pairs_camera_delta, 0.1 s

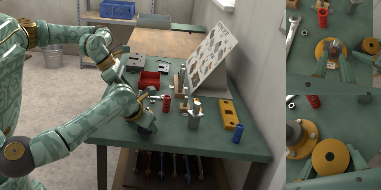R 13 108 868, 34 46 82, 78 35 -52, 58. L -47 -14 920, 59 73 35, -7 48 -87, 24. Base. Camera 535, 7 -88 -48

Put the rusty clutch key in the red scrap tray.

R: position x=+0 y=-2 z=-1 rotation rx=+0.0 ry=+0.1 rz=-0.1 grip=-10 | L: position x=+5 y=+18 z=+10 rotation rx=-0.1 ry=-0.3 rz=+0.5 | base forward=+0 left=+0 turn_left=+0.0
